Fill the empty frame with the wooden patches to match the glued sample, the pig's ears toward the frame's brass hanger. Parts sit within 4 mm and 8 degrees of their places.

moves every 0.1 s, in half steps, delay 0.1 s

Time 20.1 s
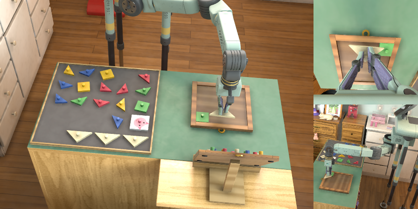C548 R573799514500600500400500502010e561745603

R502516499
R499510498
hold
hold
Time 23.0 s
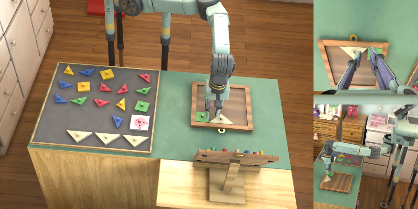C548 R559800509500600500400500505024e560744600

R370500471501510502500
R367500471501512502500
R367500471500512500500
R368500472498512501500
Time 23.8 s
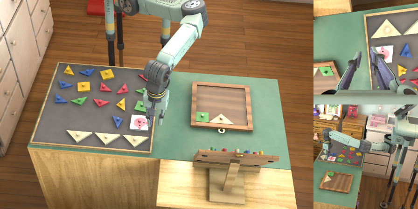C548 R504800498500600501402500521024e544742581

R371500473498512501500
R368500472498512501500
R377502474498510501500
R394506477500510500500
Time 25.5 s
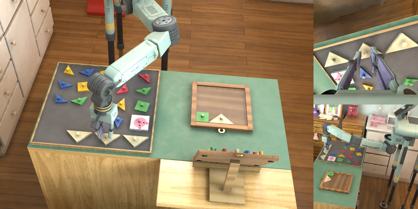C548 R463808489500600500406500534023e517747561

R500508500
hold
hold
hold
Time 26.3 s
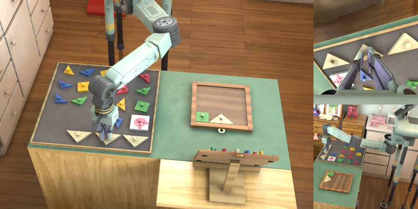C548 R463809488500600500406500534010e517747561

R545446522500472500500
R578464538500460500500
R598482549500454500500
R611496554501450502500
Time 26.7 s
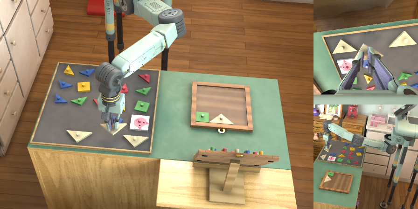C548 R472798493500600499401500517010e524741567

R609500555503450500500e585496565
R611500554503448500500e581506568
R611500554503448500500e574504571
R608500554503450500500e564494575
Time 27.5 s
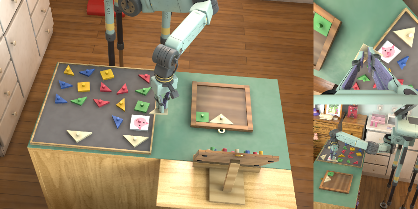C548 R518797516500600500416500447010e556739598

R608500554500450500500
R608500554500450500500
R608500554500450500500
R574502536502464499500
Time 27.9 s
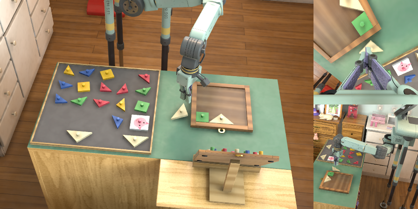C548 R541797527500600499440499420000e565740615

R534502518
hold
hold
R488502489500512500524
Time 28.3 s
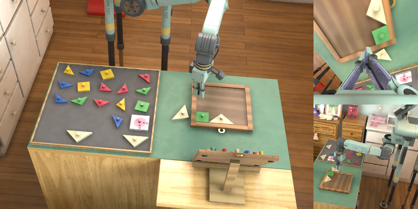C548 R550798532500600500454500411000e566739621

R472506478500524500500
R452510463500534500500
R440510456500540500500
R445514460500540500500
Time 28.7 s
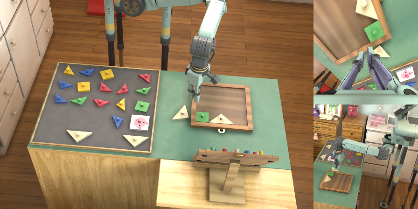C548 R545799528500600500442500419013e565740616

R459518470500532500500
R476520480498522501500
R489518491498510501500
R496518498500504500500
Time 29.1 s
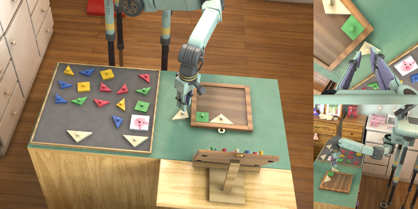C548 R536802521500600500424500435024e563743607

R500516500
R500510500
hold
hold
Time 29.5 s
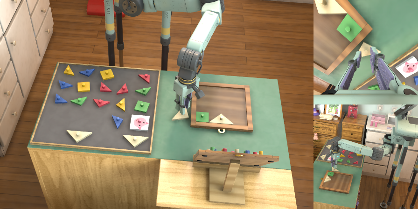C548 R536805521500600500423500436024e563744607

hold
hold
hold
R499500498
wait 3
R498508501
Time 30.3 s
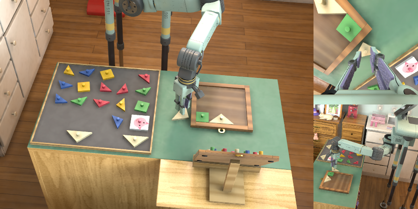C548 R536805520500600500423500436024e563744606

R498518501
R500526500
R500526500500498500476
R500522500
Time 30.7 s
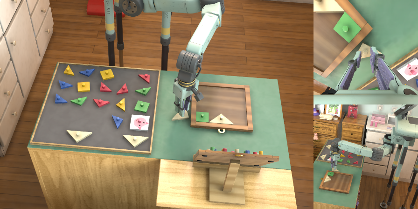C548 R535809520500600500423500436024e563746606

R500514500
R500506500
hold
R500502500
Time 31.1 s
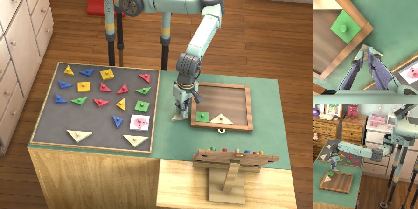C548 R535811521500600500424500435011e564747606

hold
hold
hold
R500476500
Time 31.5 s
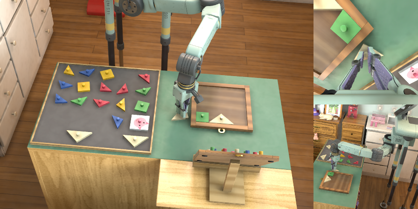C548 R535811521500600500424500435010e564747606

R502448503500498500500
R519432513500484500500
R541434527500468500500
R564456543500456500500
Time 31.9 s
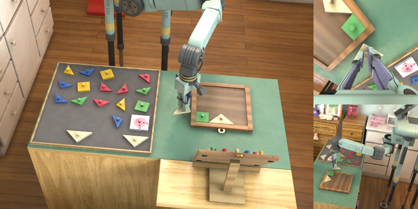C548 R538801522500600500429500430010e563743608

R579480554500450500500
R574500551501448502500
R559510539501454502500
R533516523502472499500
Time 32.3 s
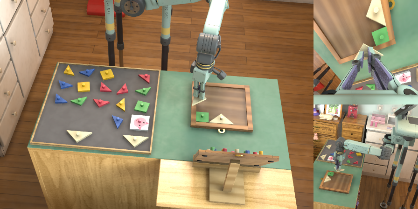C548 R553797532499600500458499409010e566739621

R515518511502486499500
R504518502
R500516500
R500510500
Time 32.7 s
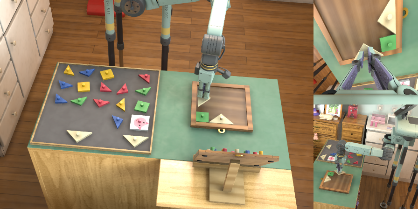C548 R556801535500600500467500406010e567739624

hold
hold
hold
R500514500
R500526500
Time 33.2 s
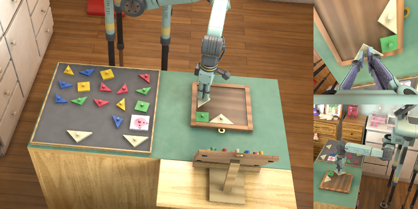C548 R556802535500600500467500406010e567740624

R500528500
R500522500
R496516498497500500500
R495510496
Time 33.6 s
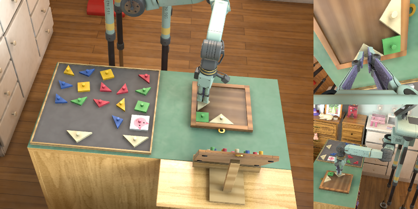C548 R556807535500600500467500406010e568742624

R495506496500500500500
R495502496
hold
hold
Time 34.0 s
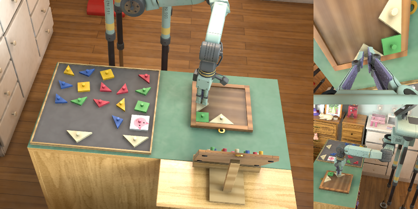C548 R555809534500600500467500406010e568743623

R499500498500500500510
R499500498500500500509
hold
hold
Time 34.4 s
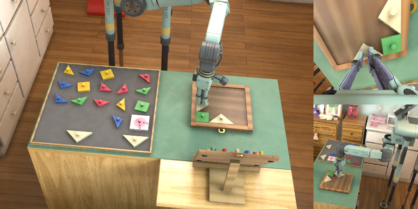C548 R555808534500600500467500406015e568743623

hold
hold
R500480500
R496460501500500500505
R475458506500502500500
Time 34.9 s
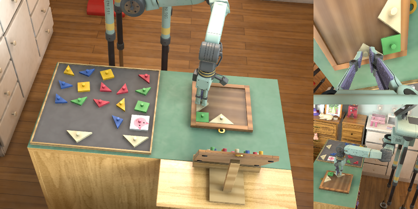C548 R555807534500600500467500406019e568742623

R446470511500504500500
R413484515500504500500e495490496
R388492517500506500500e502514486
R376496521500506500500e500518476
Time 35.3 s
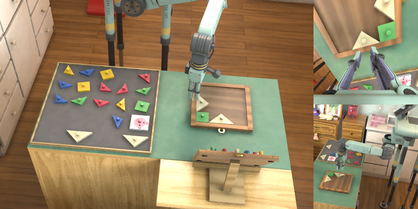C548 R544800536500600500465500406024e567738623

R370498523501506502500
R374500522501506502500
R371500522501506502500e481490452
R371500522501506502500e484516438
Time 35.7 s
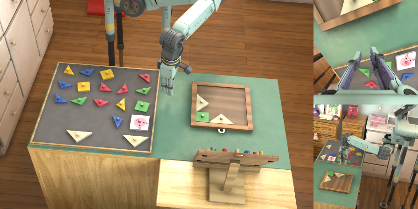C548 R518800540500600500461500408024e565739617

R374500522501506502500e478516430
R373502521501506502500e466498426
R371500522500506500500e455484424
R371502522500506500500e451496420
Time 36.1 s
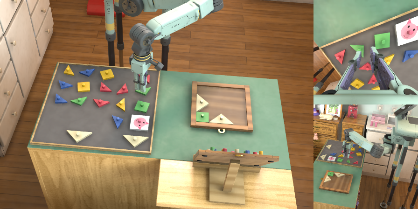C548 R491800545501600500457500410024e560739603

R374500522501508502500e445516411
R371500522501508502500e434512409
R376500521500506503500e422494420
R371500522500506503500e411484425
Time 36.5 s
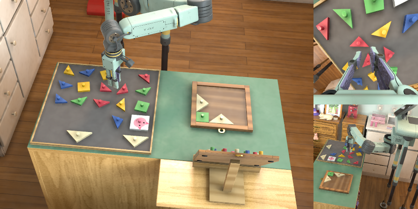C548 R465800549501600500452500412024e547740585

R378500522501506502500e406486432
R393504518500506500500e414490443
R422510513
R454516508500502503500
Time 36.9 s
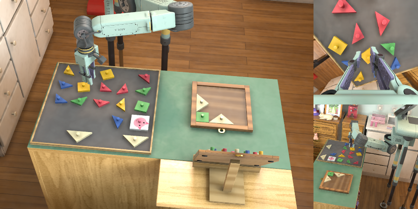C548 R440800554501600500448501414024e528736571

R480518502500502503500
R497518500
R500516500
hold
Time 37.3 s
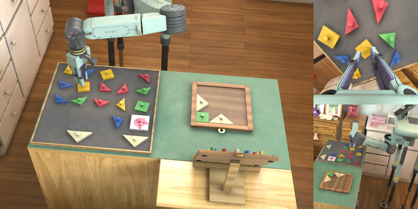C548 R433804555500600500447500415024e523737567

R500502500
R500500500
hold
R500502500
R502516499
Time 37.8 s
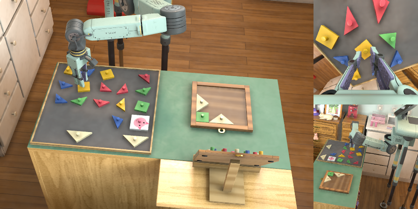C548 R433805555500600500447500415024e523738567

R504528499500502500476
R504526499
R502516499500500500500
R500508500
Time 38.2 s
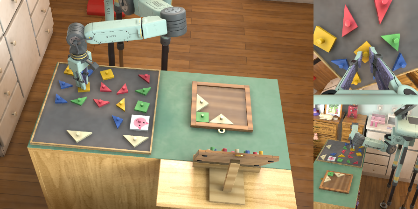C548 R434810555500600500447500415015e523740567

hold
hold
hold
hold
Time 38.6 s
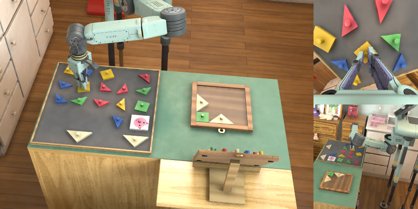C548 R434810555500600500447500415010e523740567

R500476500
R504452499
R524440493
R553448485500502500500
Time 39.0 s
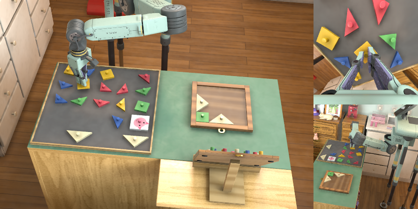C548 R435804555500600500447500415010e524737568

R586466476502504499500e571506543
R611484471502506499500
R622496468502506499500
R622500468500504500500
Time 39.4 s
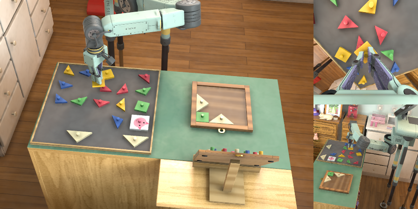C548 R454797550499600500444500417010e537738577

R626500468499504498500
R626502468499506498500e566528566
R626500468e557528565
R624500467500504497500e551526562
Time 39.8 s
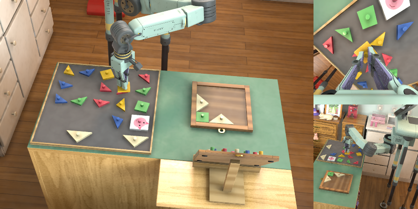C548 R480797543499600500441499419010e554743591

R624500467500504497500
R624500467500506500500
R624500467499506498500
R624500467499504498500
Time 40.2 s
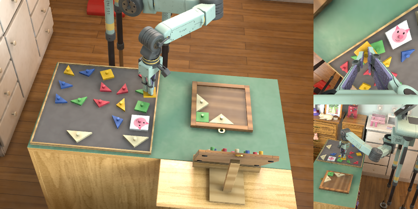C548 R506797536499600500438500421010e563748604

R621500467499504498500
R625502466500504497500
R624502467500506497500
R624500467499506498500
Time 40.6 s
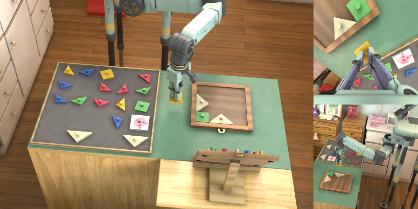C548 R532797529500600500436500423010e566750611

R622500468499504498500
R624500467499504498500
R622500466499504498500
R622500466499504498500
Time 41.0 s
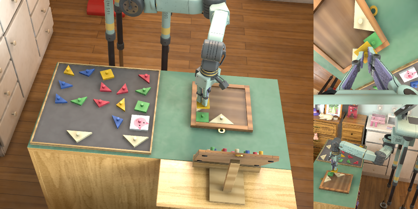C548 R558797523499600501433500426010e567752612

R622500466499506498500
R620500465498506497500
R601504471498504497500
R576510476498504497500
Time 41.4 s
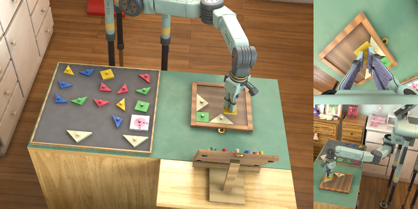C548 R583797517499600500431499428010e564752604

R543514485
R520518491
R504518495
R499516496
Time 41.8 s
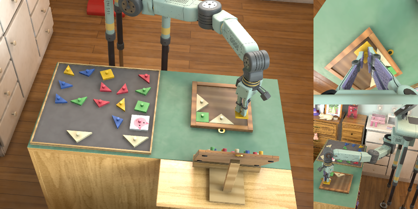C548 R592801514500600500430500429010e561754598

hold
R499504498
hold
R498500501
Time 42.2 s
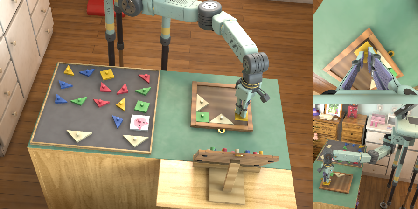C548 R591802514500600500430500429010e561755598

hold
hold
R500514500
R500526500
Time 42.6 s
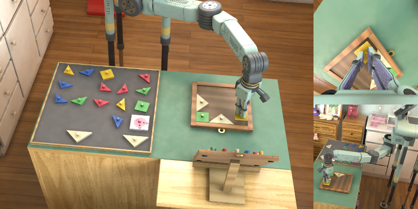C548 R591802514500600500430500429010e562755598

R500532500
R502522499
R502516496
R503510493
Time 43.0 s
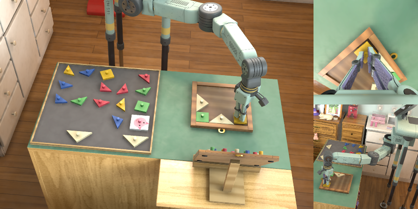C548 R591808514500600500430500429010e562757599

R503506490
R504502492
hold
hold
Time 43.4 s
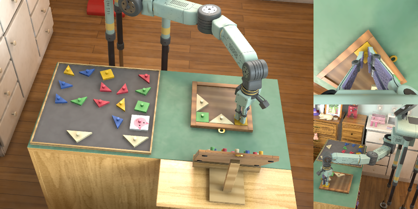C548 R592809512500600500429500429010e561758597

R502500499
hold
hold
R500502500500500500510
R500502500500500500509
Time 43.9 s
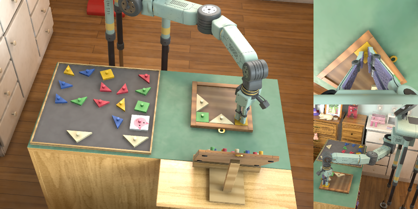C548 R592809512500600500429500429010e561758596

hold
hold
hold
hold
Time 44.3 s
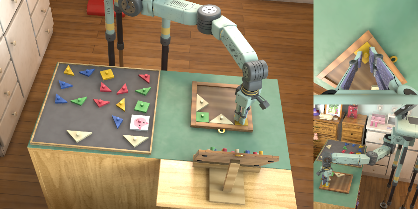C548 R592809512500600500429500429019e561758596

R500476500
R496454501500500500505
R475452510
R452470522
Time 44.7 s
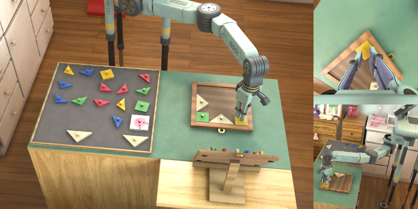C548 R592803512500600500429500429021e560756596

R420484536e532500560
R397490548
R386496553
R381500556
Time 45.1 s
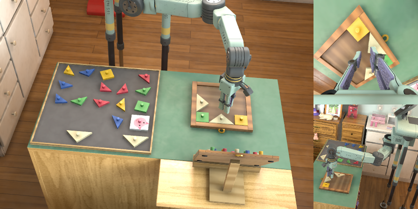C548 R574800520501600499429500429024e566755607

R381500554
R383502552
R383500552
R384500554
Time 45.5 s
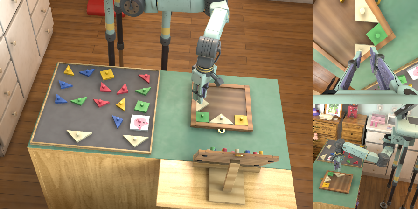C548 R550800531501600499429500429024e569754618

R380500555502498503500
R381500554
R380500555e497494492
R383500552501500502500e493494480
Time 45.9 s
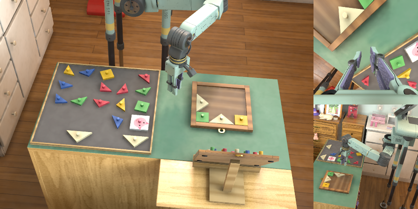C548 R525800543501600499430500428024e570752620

R381502554e489492471
R380502555
R381500554
R383498552
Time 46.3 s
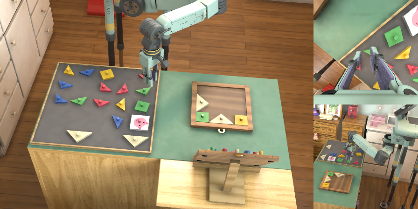C548 R501800554501600499430500428024e568749615

R381500554
R380502555
R383500552e445470421
R383500552e438468419
